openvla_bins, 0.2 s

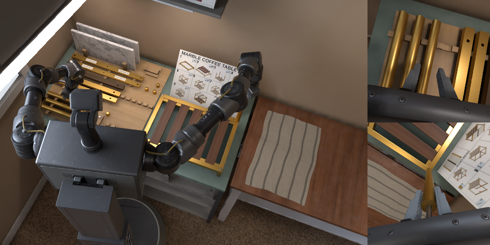R 313 -129 1857, -6 50 87, -44 -79 42, 26. L -659 -159 2063, -45 30 84, 35 -81 48, 35. Base. Camera 1849, 5 -49 -87

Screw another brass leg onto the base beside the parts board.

128 128 128 125 157 180 38 128 128 128 128 128 128 82 128 128 128
